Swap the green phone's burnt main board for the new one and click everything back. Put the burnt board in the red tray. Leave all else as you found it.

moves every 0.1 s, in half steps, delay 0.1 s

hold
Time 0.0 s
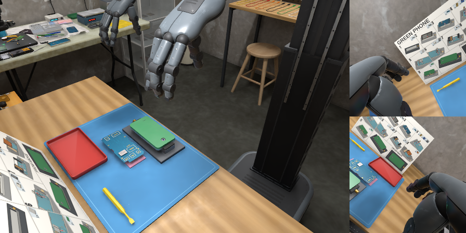C538 R460576457500600500433500426096t517487622i529606624m506607625r482607621e509467530 L501555353499600500568500573096t517513622i529394624m506393625r482393621e605497346

hold
hold
Re499496496 Le500504500
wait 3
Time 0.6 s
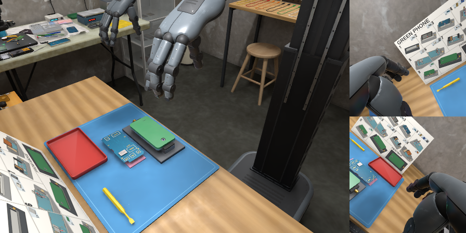C538 R459576457500600500433500426096t517487622i529606624m506607625r482607621e509467530 L501555353499600500568500573096t517513622i529394624m506393625r482393621e605498346

hold
hold
Rm500487500r500495501
Rm500461491r502473499
Ri500499500m500444469r505441478
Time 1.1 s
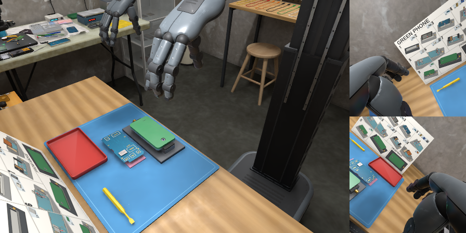C538 R460576457500600500433500426096t517487622i529606624m506598625r482603622e509467530 L501555353499600500568500573096t517513622i529394624m506393625r482393621e605498346

Rm500455455r504443453
Rm500478462r502467449
hold
Rr500499490
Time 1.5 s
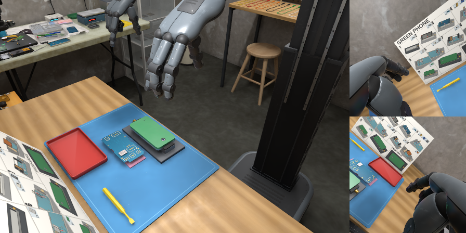C538 R460576457500600500433500426071t517487622i529605624m506544577r487540569e509467530 L501555353499600500568500573096t517513622i529394624m506393625r482393621e605498346

Rr500500497
R496502497500502500500t500504501i499491501 L499504504t500496501i500504501m500504500r500505500
R491516492500504500500t500510502i499485502 L496518512m500505500
R486532486500508500500t500510501i499485497 L493536519i500504501m500505500r500505500
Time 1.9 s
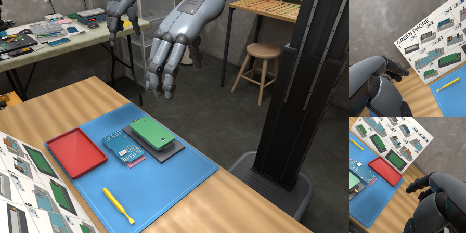C538 R459576456500600500432500427065t517490623i528599625m506544575r487540567e509467530 L501555354499600500568500573096t517510623i529397624m506395625r482396621e604498346

R482548477500510500500t500511500i499487491 L488550526502502502500t500496501m500501500r500504500
R474556471502512500500t500511495i499488485 L485558532t500490502i500505501m500501500
R473558467502514500500t500513488i500496493 L484564536t500497501i500502500
R473558467500514502500t500512485i500497493 L484564534500502500500t500494501i500503501m500502500
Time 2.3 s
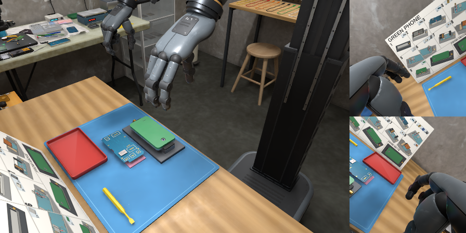C538 R454588450501600500426501433037t517508619i527579612m506544575r487540566e506487530 L498568361499600501569500573086t517503624i528402625m506398625r483401621e600503351

R475556470500514502500t500507497i500497499m500500499 L486560534502502502500t500489501i500505501m500504500
R475556470500514502500t500497503i500500499 L488560535t500487501i500507501m500505500
R477552470500514502500t500500498i500501500 L487560532500502502500t500507499i500498499m500501500e483534532
R478548474500512502500t501507496i500494498m500500499r500500499 L487554530500502502500t500512498m500499500
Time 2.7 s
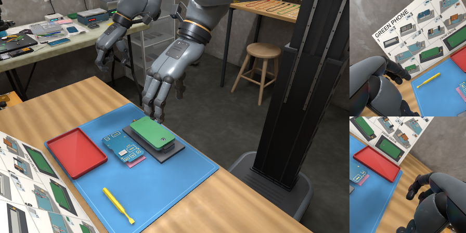C538 R448600443501600500419500441032t517512614i527579611m506544574r487540566e505504524 L494581368498600502570500572074t517495625i528406626m506403625r483401621e596510357

R483534481500508502500t500499498i500499499m500500501r500501500 L490540523
R489522490502506500500t500499500i500500499m500500501 L494522513e488502514
Rt499498497i500503500r500500501 L499510506e493496505
Le500496500
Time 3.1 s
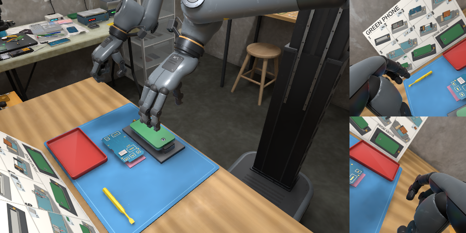C538 R446606440501600500417501445030t517514610i527577609m506544575r487541567e505511520 L493588371497600502570501571088t517506623i528402625m506401625r483401621e593512361

R500498500500500502500
Rt500500499
hold
hold
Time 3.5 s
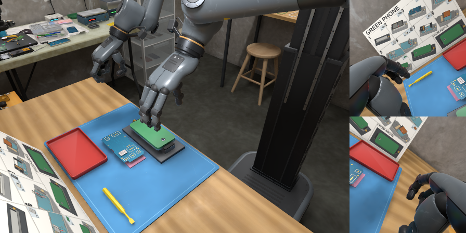C538 R446606440500600500417500445029t517515608i527578609m506544575r487540567e505511521 L493587371497600502570501571088t517506623i528402625m506401625r483401621e593512361

hold
hold
R502498500e501504504 Le503504494
Re501506506
Re499504506 L500498500e503508492
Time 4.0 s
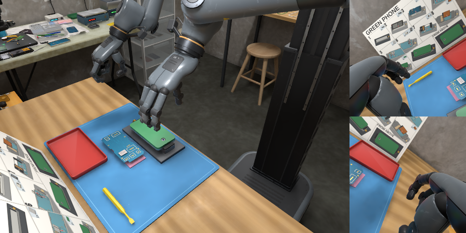C538 R446606440500600500417500445029t517515608i527578609m506544575r487540567e505512521 L493588371497600502570501571088t517506623i528402625m506401625r483401621e593512360

Le503510494
Re497502504 Le503510492
Re497502506 Le501510492
Re497504506 Le502512490
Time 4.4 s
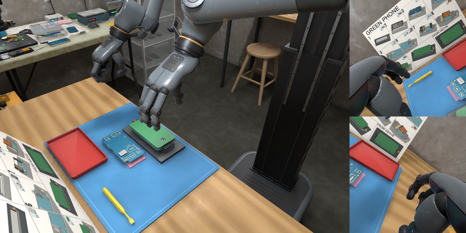C538 R446606441500600500417500445029t517515608i527578609m506544575r487540567e505512522 L493587371497600502570501571088t517506623i528402625m506401625r483401621e594514359

R500498500e497504506 Le504514490
Re497504506 Le503516492
Re497504506 Le504518490
Re497504506 Le504518490
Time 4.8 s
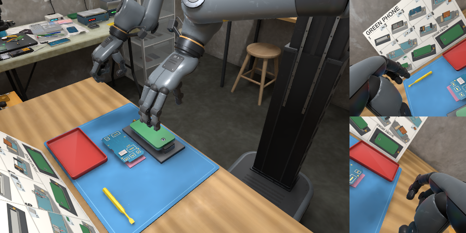C538 R446606440500600500417500445029t517515608i527578609m506544575r487540567e504513524 L493587371497600502570501571088t517506623i528402625m506401625r483401621e594518357

Re497504506 Le502518490
Re497504506 Le502520490
Re497506506 L500498500e504522490
Re499506506 Le504522490
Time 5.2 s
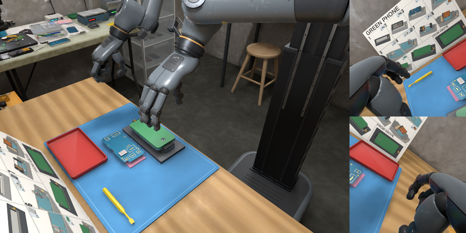C538 R446606440500600500417500445029t517515608i527578609m506544575r487540567e503514525 L493587371497600502570501571088t517506623i528402625m506401625r483401621e594521356

R500498500e499504504 Le501522492
Re499504504 Le501524492
Re499506504 Le501524492
Re501506504 Le501524492
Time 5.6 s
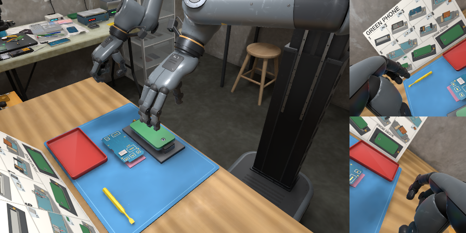C538 R446606441500600500417500445029t517515608i527578609m506544575r487540567e503516526 L493587371497600502570501571088t517506623i528402625m506401625r483401621e595528354

R500498498e502506502 Le501526492
Re504506503 Le501526494
Re504504501 Le501526494
Re506504501 L502500498e501526494
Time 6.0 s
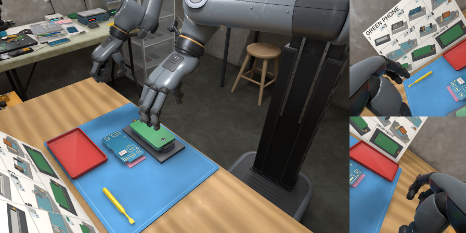C538 R446605440500600500417500445029t517515608i527578609m506544575r487540567e504517526 L493587371497600502570501571088t517506623i528402625m506401625r483401621e595533352

Re506506501 Le501524494
Re508508501 Le501524496
Re508508501 Le500524498
Re508506499 Le500520498
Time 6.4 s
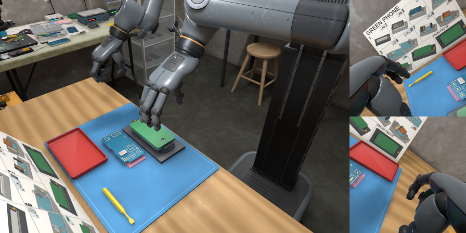C538 R446605440500600500417500445029t517515608i527578609m506544575r487540567e505518527 L493587371497600502570501571088t517506623i528402625m506401625r483401621e595537351

Re508508499 Le498522498
Re510510500 Le500524498
Re510510500 Le498522498
Re511510498 Le498522498
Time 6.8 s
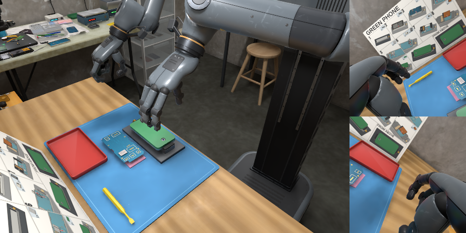C538 R446605440500600500417500445029t517515608i527578609m506544575r487540567e507520526 L493587371497600502570501571088t517506623i528402625m506401625r483401621e594543351

Re512510498 Le498522500
Re512512498 Le498524500
Re512514500 L500500500e498524500
Re512516500 Le498522500
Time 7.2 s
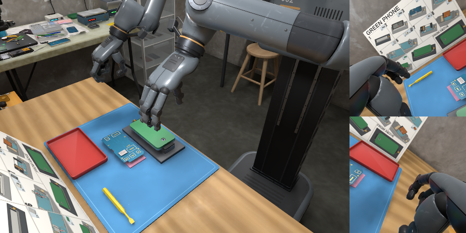C538 R446605440500600500417500445029t517515608i527578609m506544575r487540567e510523526 L493587371497600502570501571088t517506623i528402625m506401625r483401621e594548351

Re512516500 Le498522500
Re512516498 Le500520502
R500500500e512518498 L500500500e498520502
Re514520500 Le498522502
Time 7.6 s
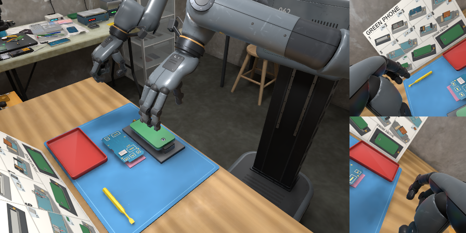C538 R446605441500600500417500445029t517515608i527578609m506544575r487540567e513526526 L493587371497600502570501571088t517506623i528402625m506401625r483401621e593553352

Re512522500 Le498522502
Re510520500 Le500518502
Re508518499 L502502500e500516502
Re508516499 Le500514502
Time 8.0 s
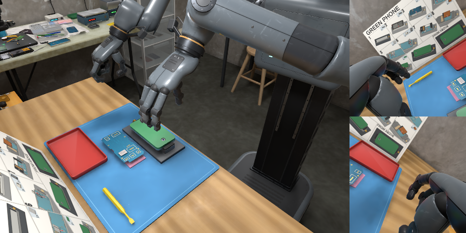C538 R446605440500600500417500445029t517515608i527578609m506544575r487540567e515530526 L493587371497600502570501571088t517506623i528402625m506401625r483401621e593556352

R500502500e506514501 Le500512502
Re504512501 Le500510502
Re504510501 Le500508502
Re504510501 Le500508502
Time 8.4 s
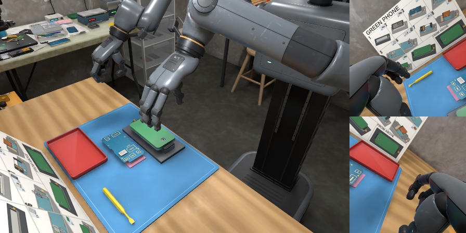C538 R446606440500600500417500445029t517515608i527578609m506544575r487540567e516533526 L493587371497600502570501571088t517506623i528402625m506401625r483401621e593559353

hold
Re502508500 L500502500e500506500
R502502500
hold
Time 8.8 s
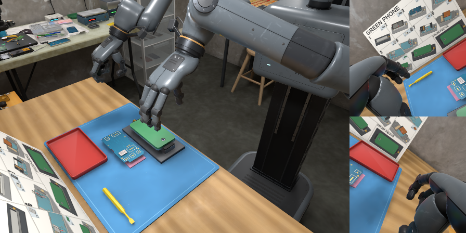C538 R446606441500600500417500445029t517515608i527578609m506544575r487540567e517535526 L493588371497600502570501572088t517506623i528402625m506401625r483401621e592560353

hold
R500500500
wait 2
E503497
E521481
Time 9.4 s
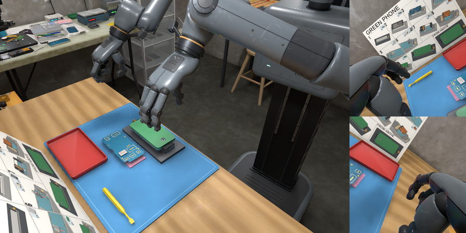C538 R446606440500600500417500445029t517515608i527578609m506544575r487540567e517535526 L493588371497600502570501571088t517506623i528402625m506401625r483401621e592560353

E549456
E574434
E580428
E563443
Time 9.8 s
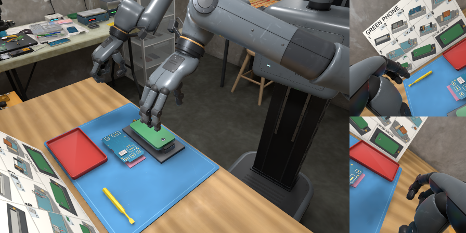C538 R446606440500600500417500445029t517515608i527578609m506544575r487540567e517535526 L493588371497600502570501571088t517506623i528402625m506401625r483401621e592560353

hold
hold
hold
hold
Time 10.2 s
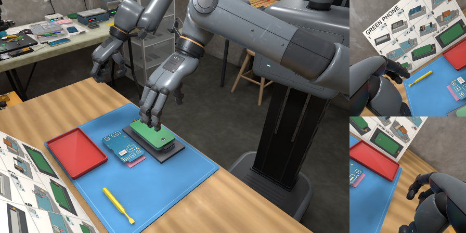C538 R446606440500600500417500445029t517515608i527578609m506544575r487540567e517535526 L493588371497600502570501571088t517506623i528402625m506401625r483401621e592560353

hold
hold
L499500502502502501500
L494510513
L489524526
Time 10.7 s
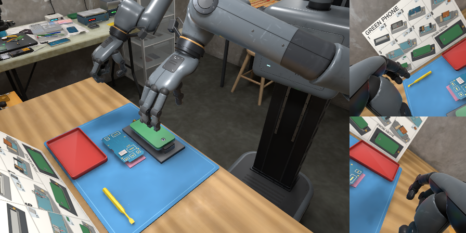C538 R446606441500600500417500445029t517515608i527578609m506544575r487540567e517535526 L493588371497600502570501571088t517506623i528402625m506401625r483401621e592560353

L482540545502502501500
L474552559
L471560567502504504500
L470562569502504504500
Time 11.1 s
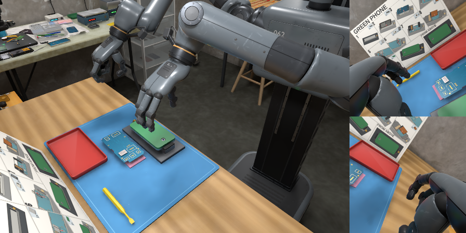C538 R446606440500600500417500445029t517515608i527578609m506544575r487540567e517535526 L488597382496600503571500570088t517506623i528402625m506401625r483401621e588563357

L472564562502504504500
L475566557
L481564547501502503500e481536528
L486560536
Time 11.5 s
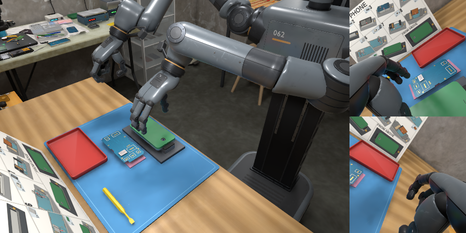C538 R446606441500600500417500445029t517515608i527578609m506544575r487540567e517535526 L482613396494600505573501568088t517506623i528402625m506401625r483401621e581570365

L493548519502502501500
L498534508
L499516502
L500506500
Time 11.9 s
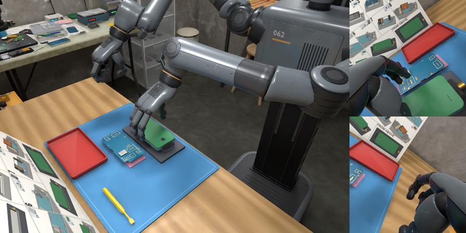C538 R446606440500600500417500445029t517515608i527578609m506544575r487540567e517535526 L481621399494600506574501567088t517506623i528402625m506401625r483401621e580574367

hold
hold
L503508507
L504518512
L505526515
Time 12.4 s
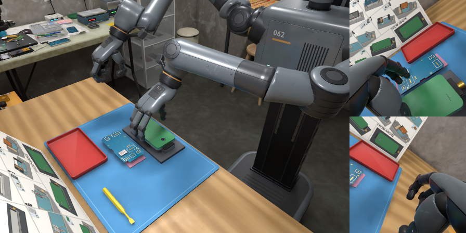C538 R446606440500600500417500445029t517515608i527578609m506544575r487540567e517535526 L481621399494600506574501567088t517506623i528402625m506401625r483401621e580574367

L504526512
L503522507
L502516501
hold
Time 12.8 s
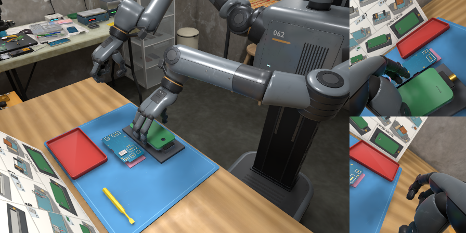C538 R446606441500600500417500445029t517515608i527578609m506544575r487540567e517535526 L482627402494600506574501567088t517506623i528402625m506401625r483401621e580577368

hold
hold
Lt500494500i500504500m500505500r500505500
L500500500
Lt500495500i500504500m500505500r500505500
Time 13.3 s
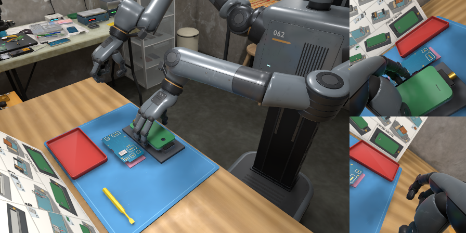C538 R446606441500600500417500445029t517515608i527578609m506544575r487540567e517535526 L482628402494600506574501567085t517504624i528403625m506402625r483402621e580577368

Lt500495500i500504500m500505500r500505500
Lt500494500i500504500m500505500r500505500
Li500504500m500501500r500505500
Lt500495500i500499500m500499500r500499500
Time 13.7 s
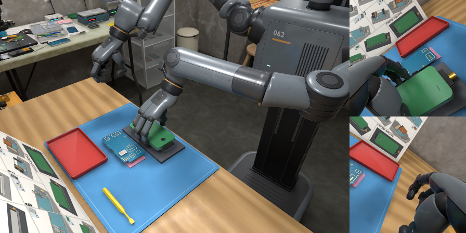C538 R446606440500600500417500445029t517515608i527578609m506544575r487540567e517535526 L481628401494600506574501567072t517497624i528408625m506408625r483408621e580577368

Li500501500m500501500r500501500
Lt500486500i499508500m500505500r500502500
Lt501477498i499515500m500509499r500504500
Lt501474497i499516500m500510499r500505500
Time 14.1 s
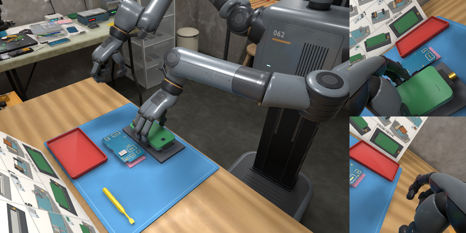C538 R446606440500600500417500445029t517515608i527578609m506544575r487540567e517535526 L482628401494600506574501567066t517492624i528410625m506409624r483409621e580577368

Lt502473497i499516500m500511499r500505500
Li499516500r500505500
hold
Lr500506500
L502496501
L502492501
L502486501
L502478501499500502500
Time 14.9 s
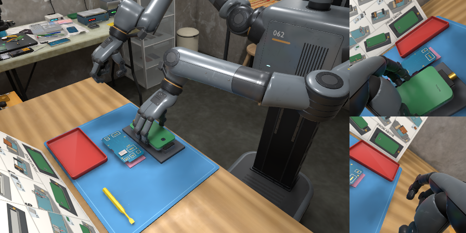C538 R446606440500600500417500445029t517515608i527578609m506544575r487540567e517535526 L481627402494600506574500567066t517493624i527410625m506410624r484410621e580577368

L502480501
hold
hold
hold
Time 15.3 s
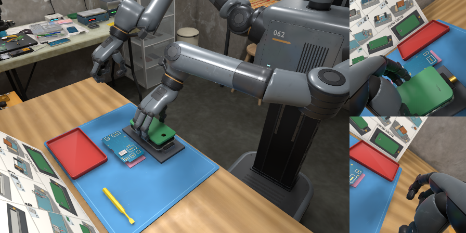C538 R446606441500600500417500445029t517515608i527578609m506544575r487540567e517535526 L482624402494600505574501567066t517493624i527410625m506410624r484410621e580575368

hold
L508480491t502476498i499513500m500508500
R504500498 L518464478500502500500t502480498i499511500m500507500r500504500
R515506483498500499500 L537462457498504499500t502482499i499510500e533492452
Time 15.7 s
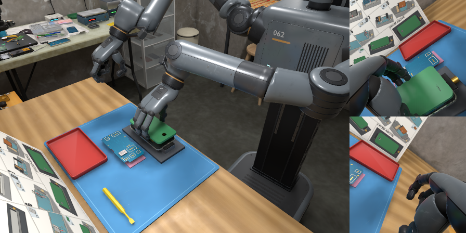C538 R446606440500600500417500445029t517515608i527578609m506544575r487540567e517535526 L483620400493600505574501567067t517493624i527410625m506410625r484410621e581574365

R530512466 L557470436498506499500t501483499i499509500m500506499e556498431
R549520446498500496500 L571478421498508499500t500484499e569500425
R563526430496500495500 L576486417499508497500t500485499i499508500e580498425
R570532423496500495500 L577492415498508496500m500505500e585500432
